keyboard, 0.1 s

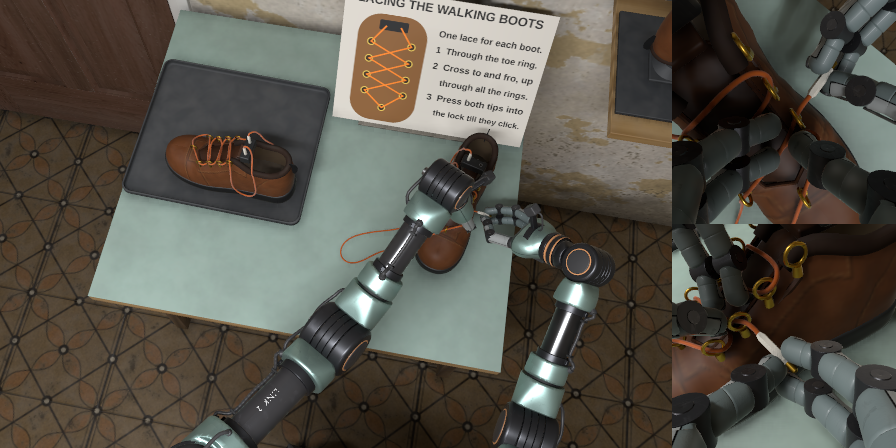R 319 1296 518, -56 57 60, 77 11 62, 0, tips 0 -7 146, 12 7 148, -12 2 146. L 257 1276 526, 28 94 20, 45 5 -89, 4, tips 0 11 146, 12 -10 147, -12 -10 146. Base. Camera 2144, 1 93 36, 100 -1 0

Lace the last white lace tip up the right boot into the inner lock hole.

R> d3 r2 L> a2 r5 s1 x1
